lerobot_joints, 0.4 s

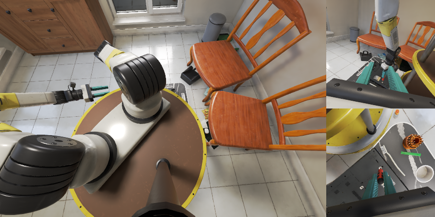R joints 12 107 -30 105 -32 -39 -86, 264 -319 382, 0 0 -100, 94 33 0, 16. L joints 22 83 24 94 29 50 30, 456 -98 706, -39 -85 -34, -91 42 0, 40. Camera -100 -43 1375, 23 -28 -93, -77 -64 0
{"right_j1.pos": 12.1, "right_j2.pos": 107.1, "right_j3.pos": -29.7, "right_j4.pos": 104.8, "right_j5.pos": -31.5, "right_j6.pos": -39.3, "right_j7.pos": -86.5, "right_grip.pos": 15, "left_j1.pos": 21.7, "left_j2.pos": 82.6, "left_j3.pos": 24.3, "left_j4.pos": 93.9, "left_j5.pos": 29.3, "left_j6.pos": 50.2, "left_j7.pos": 30.2, "left_grip.pos": 37}

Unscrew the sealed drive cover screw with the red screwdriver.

{"right_j1.pos": 6.6, "right_j2.pos": 110.5, "right_j3.pos": -33.0, "right_j4.pos": 104.2, "right_j5.pos": -32.8, "right_j6.pos": -42.4, "right_j7.pos": -130.9, "right_grip.pos": 0, "left_j1.pos": 21.7, "left_j2.pos": 82.6, "left_j3.pos": 24.3, "left_j4.pos": 93.9, "left_j5.pos": 29.3, "left_j6.pos": 50.2, "left_j7.pos": 30.2, "left_grip.pos": 37}
